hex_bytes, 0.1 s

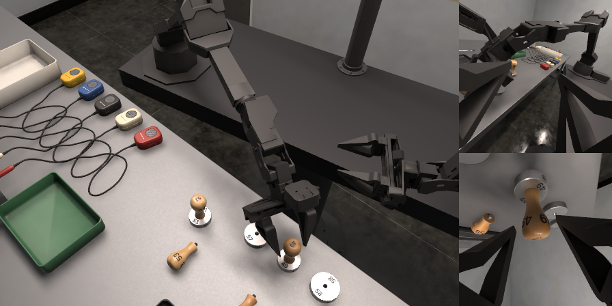R 118 686 341, 23 73 -64, 91 6 40, 56. L 219 577 468, -98 0 20, 20 0 98, 66. Camera 756, 0 76 65, 100 1 0

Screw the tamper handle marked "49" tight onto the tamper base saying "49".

7E88037A880080080025E80080080080080080001E
